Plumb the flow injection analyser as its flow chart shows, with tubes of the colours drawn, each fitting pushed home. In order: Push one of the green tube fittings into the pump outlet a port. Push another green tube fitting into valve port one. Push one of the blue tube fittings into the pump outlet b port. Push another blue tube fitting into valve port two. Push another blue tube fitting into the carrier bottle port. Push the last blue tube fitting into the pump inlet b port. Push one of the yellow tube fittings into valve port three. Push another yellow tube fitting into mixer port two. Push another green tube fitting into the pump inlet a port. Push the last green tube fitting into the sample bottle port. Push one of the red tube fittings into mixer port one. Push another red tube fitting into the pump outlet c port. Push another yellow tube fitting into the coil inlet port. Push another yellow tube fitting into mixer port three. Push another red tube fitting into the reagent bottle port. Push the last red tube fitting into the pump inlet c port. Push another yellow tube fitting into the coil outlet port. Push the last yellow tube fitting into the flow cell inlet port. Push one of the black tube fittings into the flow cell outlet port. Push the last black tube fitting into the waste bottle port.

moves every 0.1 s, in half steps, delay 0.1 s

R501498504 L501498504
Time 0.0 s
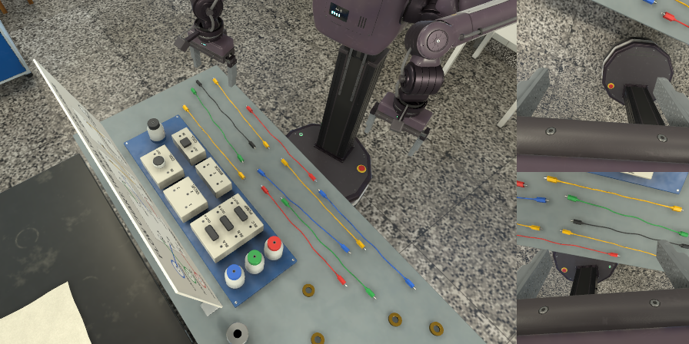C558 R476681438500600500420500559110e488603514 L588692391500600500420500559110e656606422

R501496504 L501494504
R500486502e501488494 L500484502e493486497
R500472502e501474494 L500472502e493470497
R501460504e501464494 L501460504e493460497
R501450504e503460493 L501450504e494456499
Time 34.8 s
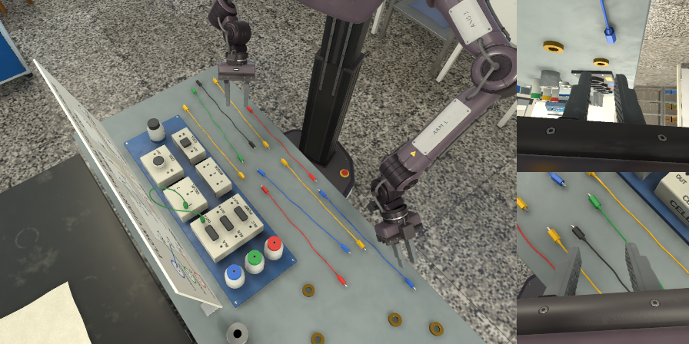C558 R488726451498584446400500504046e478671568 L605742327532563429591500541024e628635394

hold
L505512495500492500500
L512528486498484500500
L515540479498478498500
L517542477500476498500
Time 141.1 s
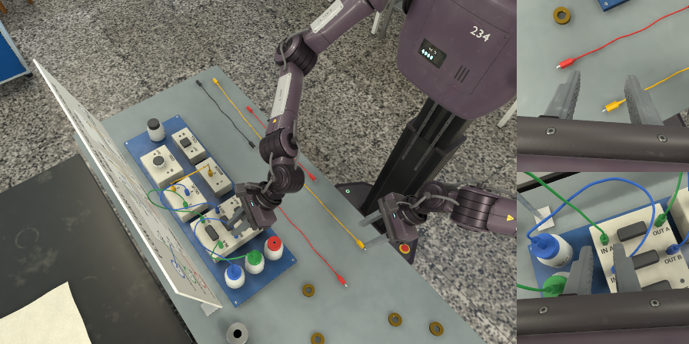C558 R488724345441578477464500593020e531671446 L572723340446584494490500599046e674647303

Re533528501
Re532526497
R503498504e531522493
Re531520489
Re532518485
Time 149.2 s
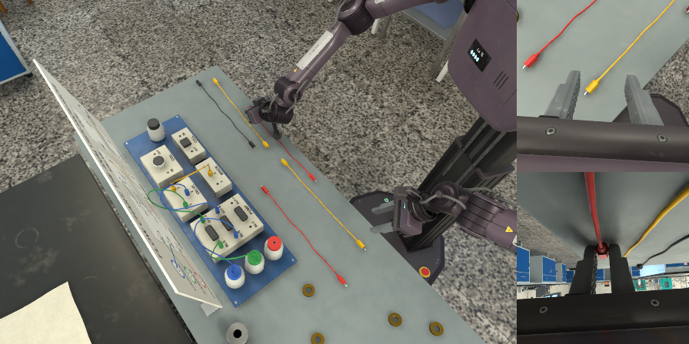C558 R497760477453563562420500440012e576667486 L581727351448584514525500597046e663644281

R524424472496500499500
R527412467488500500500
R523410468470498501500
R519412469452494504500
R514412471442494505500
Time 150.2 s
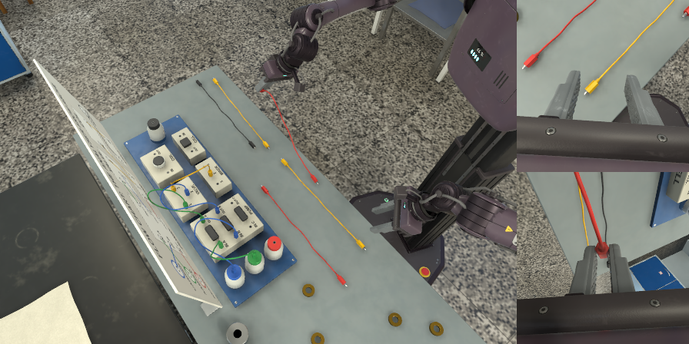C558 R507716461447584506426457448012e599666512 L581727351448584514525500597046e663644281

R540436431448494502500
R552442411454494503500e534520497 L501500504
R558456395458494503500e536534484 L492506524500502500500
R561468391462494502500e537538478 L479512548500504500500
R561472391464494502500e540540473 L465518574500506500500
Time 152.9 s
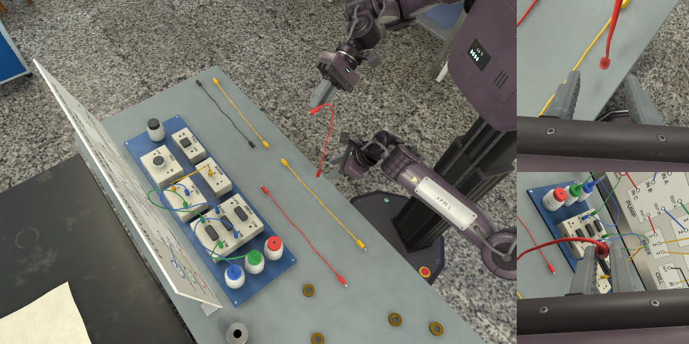C558 R539675403446550432434425497012e614679504 L558739398450584520538500593046e630676311

L481534509
L478538512
L482536511500500500460
L485528508500500500460
L491520506500500502460
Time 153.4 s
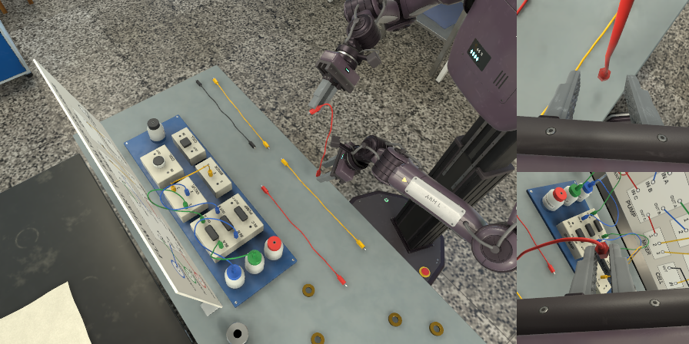C558 R539675403446550432434425497012e613679504 L553747401450584520538500593046e626677316

R504498499 L496510503500500502460
hold
hold
hold
hold
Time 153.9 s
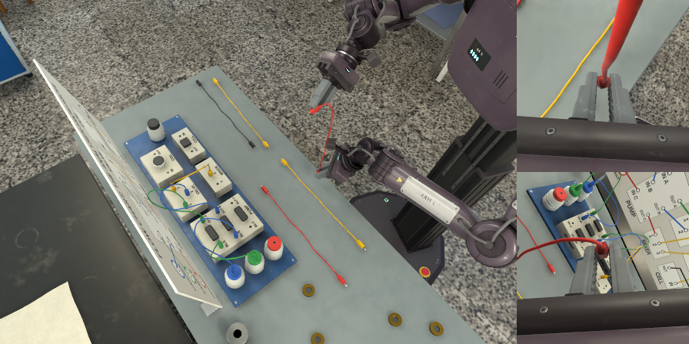C558 R539675403446550432434425497012e614679504 L552750402449584520538501593011e625678318

L502500500
hold
hold
hold
R485512494494512491500 L494474487
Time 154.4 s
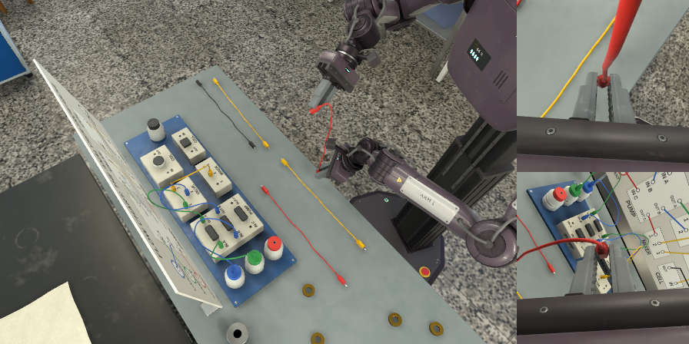C558 R539675403446550432434425497012e614679504 L552750402449584520538501593011e625678318

R464530492491524479500 L482450475e497488482
R445544487487534470500 L472432462e495484481
R433552484484542464500 L462418453e495486483
R427558485483548460500 L455416445e492484485
R423560486483552458500 L449420437500502500500e484480486
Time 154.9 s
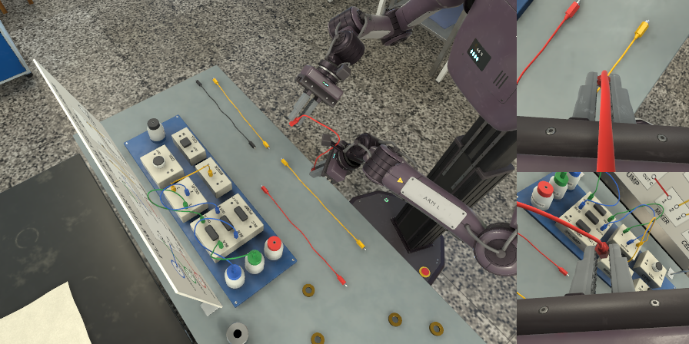C558 R525686401442557442420446526012e610684494 L544733393449584520538500593011e625675313

R425560486483550458500 L444426432e479474485
R429558487483548460500 L444436430500502500500e475470486
R435550488484544464500 L445446434500502500500
R444544491487538468500 L450454441500502500500
R454536493490532473500 L460460450500502500500
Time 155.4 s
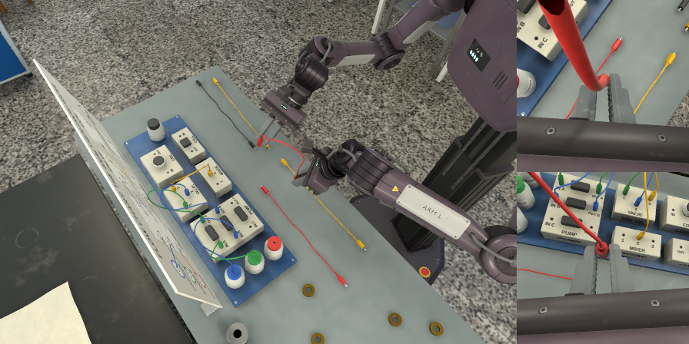C558 R504702397444572458428483567012e601689472 L528716375450584522540500592011e620668309

R463530496491526479500 L467468459500502500500
R473522498494520485500 L475476470
R482514499494514489500 L482480479
R490506500497508494500 L492490489
L499496496
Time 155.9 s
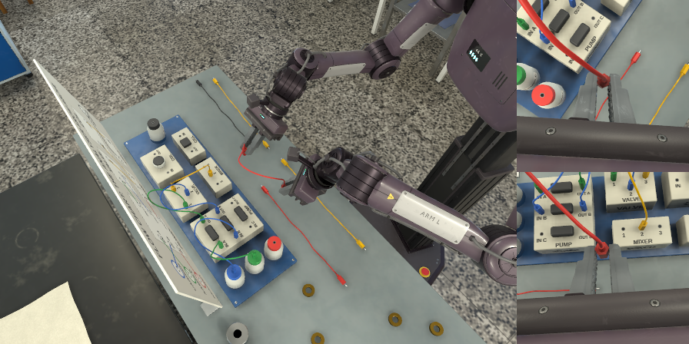C558 R496709395449578463440499580012e595687462 L521710366450584522541500591011e617663307

hold
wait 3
L502498502
hold
hold
B501499500
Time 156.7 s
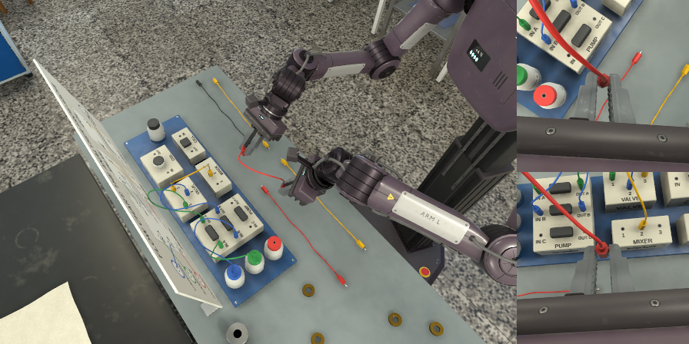C558 R495709395449578464441500581012e595687461 L520709365450584522541500591011e616663307

B506494500
B516486501
B526476501
L491504508 B533469501
B537466501
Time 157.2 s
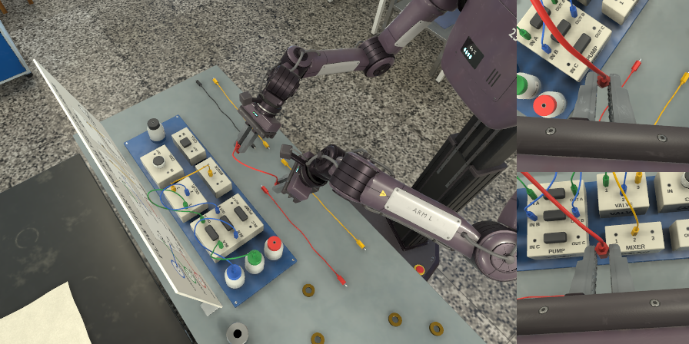C558 R489709398448578464441499581012e586687465 L514709368449583523541500591011e609662311

B536468501
B530472501
B521480501
B510491501
hold
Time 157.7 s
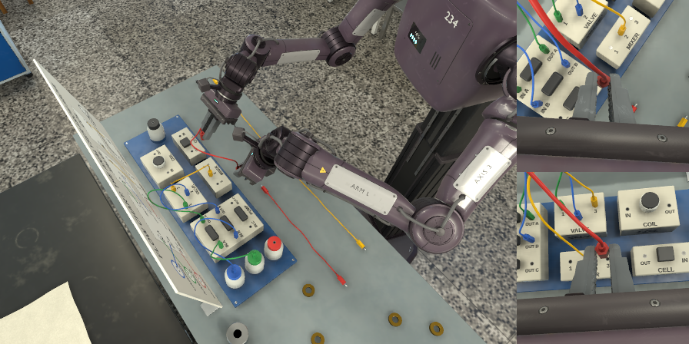C558 R466710409450578463441500581012e566687475 L491710379450584522540500592011e588663321

hold
hold
hold
hold
hold
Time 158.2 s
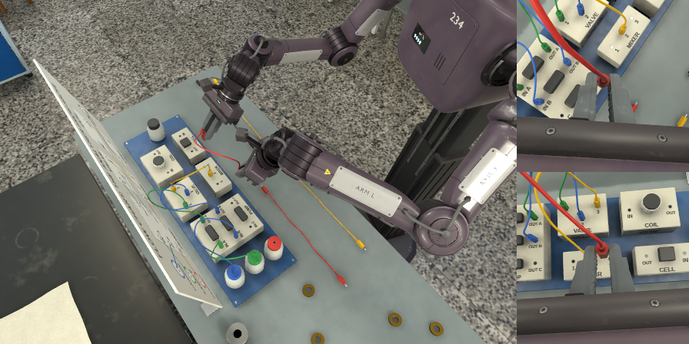C558 R467709408449578463441499581012e565687475 L493709378449583522540500592011e588663321

hold
hold
hold
hold
hold
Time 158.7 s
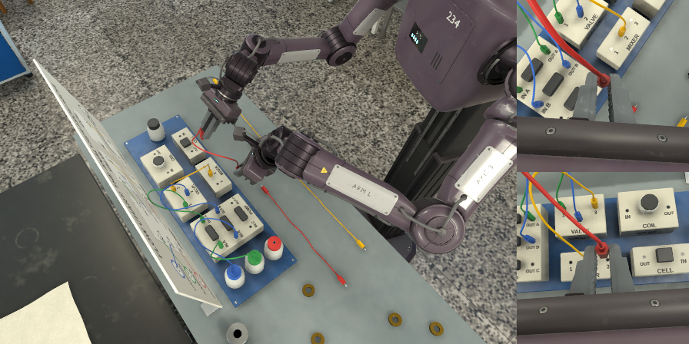C558 R466709409449578463441500581012e565687476 L492709379450584522540500592011e588663321

hold
R503498504 L493528497
R507496505 L489560492
L484584486
L481592485
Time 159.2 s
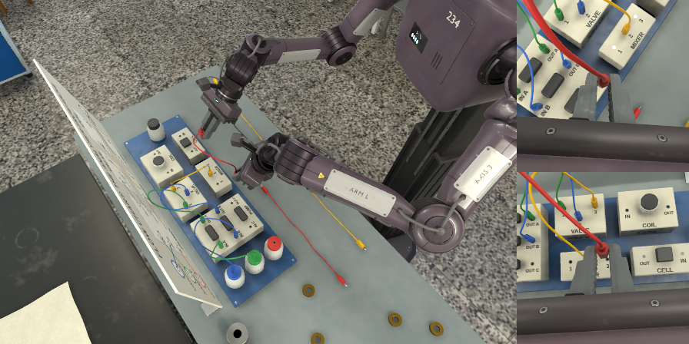C558 R466709409449578463441500581012e565687476 L490716378450584522540500592011e588664322

L484586488500500502500
L491574491
L497556496
L502540500
L504520499
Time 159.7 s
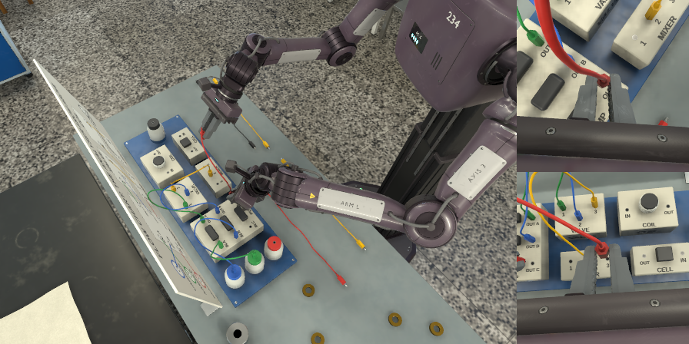C558 R466709409449578463441500581012e565687476 L485737375450583522540500592011e589669326

L502504500
hold
hold
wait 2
R502496502 L502496502
hold
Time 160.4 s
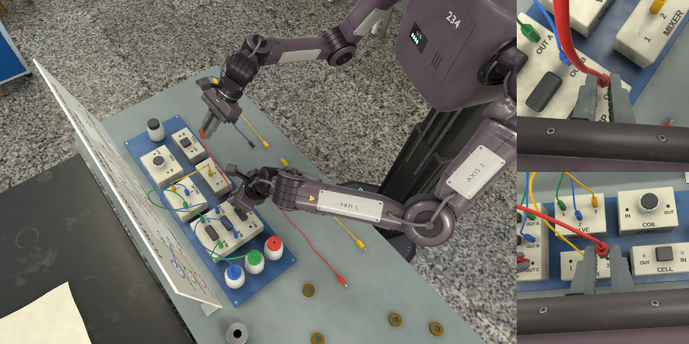C558 R467709409449578463441500581012e565687476 L485740375450583522540500592011e589669327

R502498502
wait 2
L502506502
L502514502
L504522499
L506526499
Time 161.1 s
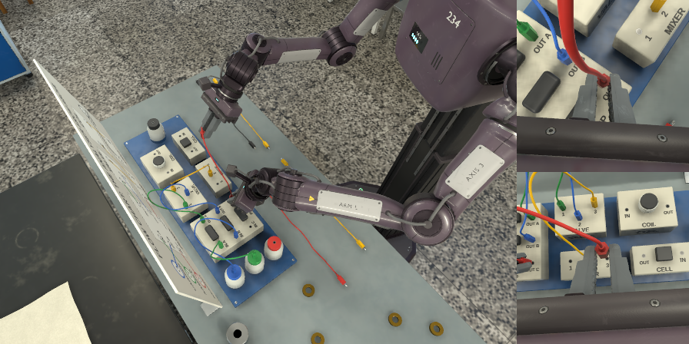C558 R466709409449578463441500581012e565687476 L485742375450583522540500592011e589670328

L508526499
L510528498
L510528498
hold
L506510499
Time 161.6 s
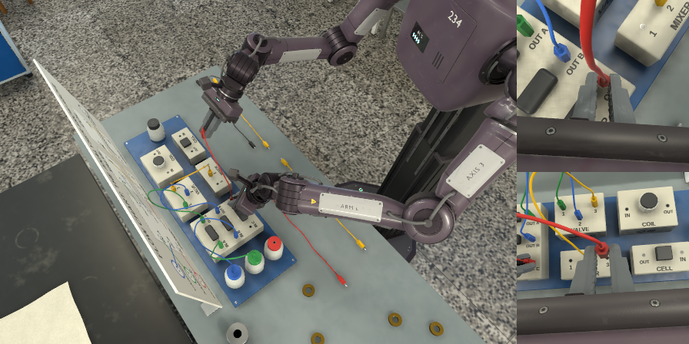C558 R467709409449578463441500581012e565687476 L485746375448582523540500592011e590671329

L504502499
L504500499
hold
hold
R506498499 L504500499500500500510
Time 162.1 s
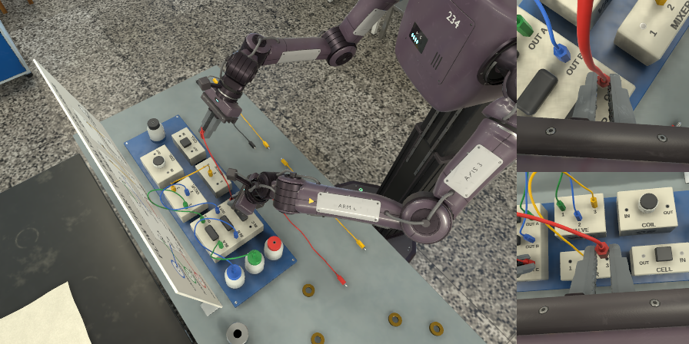C558 R466709409449578463441500581012e565687476 L485746375449583522540500592011e589671329

R505502495
R505504493
R505502495
R507502495
R507502493 L504492499
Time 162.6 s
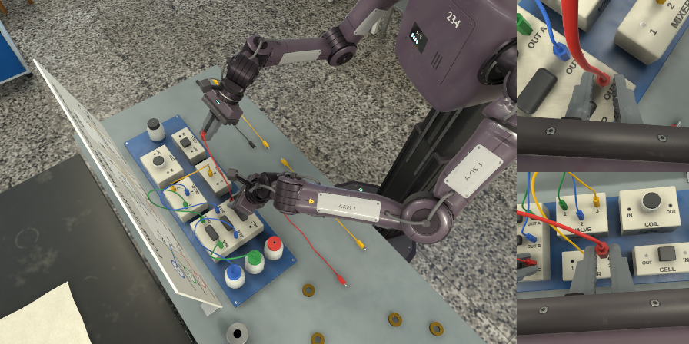C558 R467710408449578463441500581012e566687476 L486746375449583523540500591021e589671329

R505502493 L513470494e501488484
R505502493 L525444490
R512506484 L530416487
R518516473 L533398489500500500503
R525536451498500500500 L523384494
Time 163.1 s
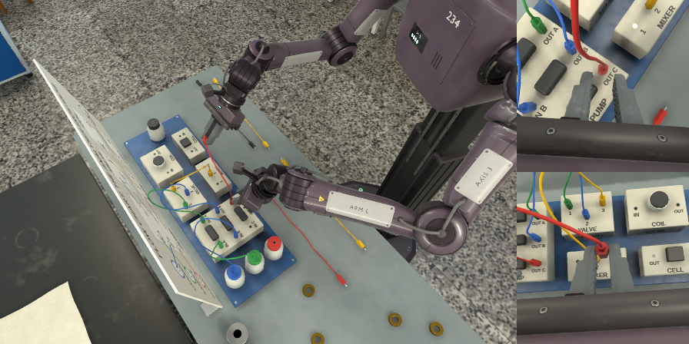C558 R468711405449578463441500581012e566687476 L490735373449583522540500592021e593668322

R532556436 L520386499
R526572447500500500500 L542416499e508476472
R517580469 L571456499
R510576486 L579480499
R506564497 L571492501
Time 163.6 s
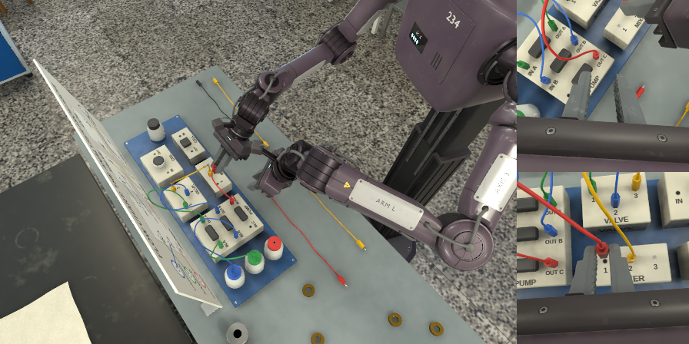C558 R474730392450578463441500581012e565687477 L503711372449583522540500592024e598663313

R503548504 L555498501
R503534504 L538500500
R500518502 L520500501
hold
hold
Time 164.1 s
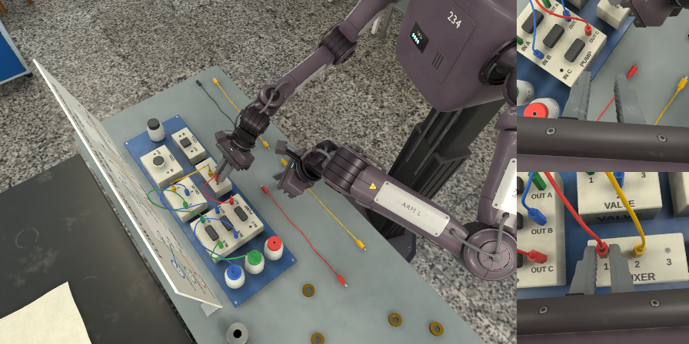C558 R475740392449578463441500581012e565687477 L514711371449583522540500592024e607662308

hold
R503504504
R501512506
R501520504
R503524504
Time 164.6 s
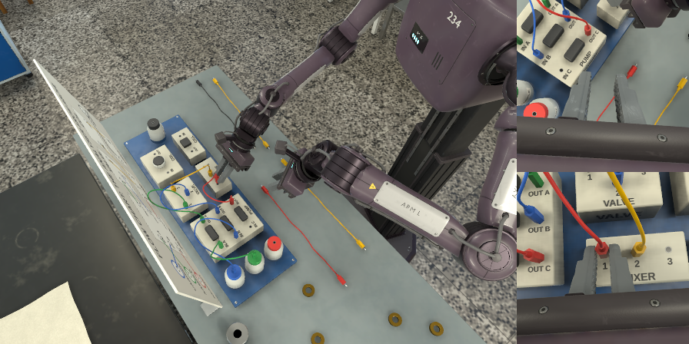C558 R474742392449578463441500581012e565687477 L514711371449583522540500592024e607662309

R505526503
R507530505
R507528505
hold
R505510503
